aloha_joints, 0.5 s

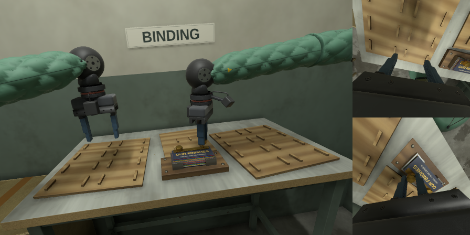R joints 112 42 -104 120 -76 83 -149, 642 -103 90, 0 -1 -100, -70 72 0, 23. L joints 99 48 -85 109 100 -99 -132, 724 197 141, 0 0 -100, -25 -97 0, 70. Torso joints 451. Camera 201 147 331, 89 -33 -30, -37 -93 -7
[1.735, 0.831, -1.477, 1.907, 1.741, -1.728, -2.299, 0.63, 1.959, 0.725, -1.810, 2.090, -1.320, 1.453, -2.595, 0.21, 0.451]

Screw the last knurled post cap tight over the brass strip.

[1.735, 0.831, -1.477, 1.907, 1.741, -1.728, -2.299, 0.63, 1.947, 0.726, -1.815, 2.094, -1.334, 1.446, -2.591, 0.15, 0.451]
